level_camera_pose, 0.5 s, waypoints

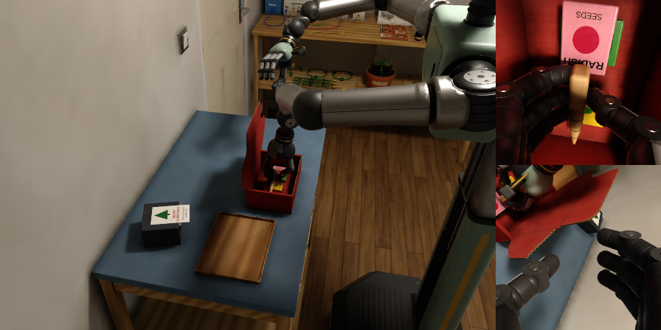R 72 657 1337, -38 50 -78, -47 -83 -30, 35, tips 0 -27 145, 23 26 146, 0 26 146, -23 26 146. L 85 919 1149, -15 99 1, 96 15 -25, 12, tips 0 15 144, 23 -14 146, 0 -14 146, -23 -14 147. Base. Camera 977, -1 61 79, 100 1 0
R518664584462550422453417470035t500500500i500500500m500500500r500500500 L521730537485599501596515475012t500500500i500500500m500500500r500500500 B500500500

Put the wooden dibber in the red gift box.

R518671586462548421427432494036t500499500 L521729537485599501596515476015t500502501i500498500m500499500r500498500
